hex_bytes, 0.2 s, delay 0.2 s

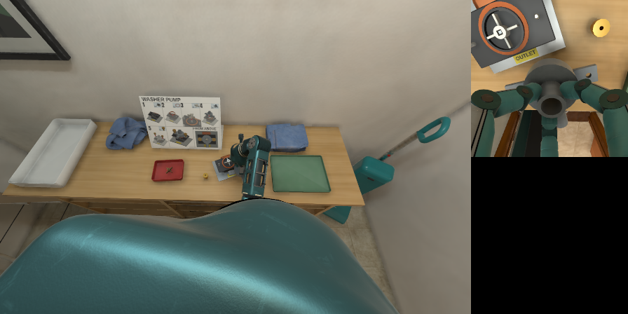R 26 747 378, 1 100 0, 87 -1 -50, 23, tips 0 -18 152, 19 11 152, -17 10 152. Base. Camera 885, 0 87 50, 100 0 0

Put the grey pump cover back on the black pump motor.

86F6A77EA7F181D788F15800800800800800800800800800800800800
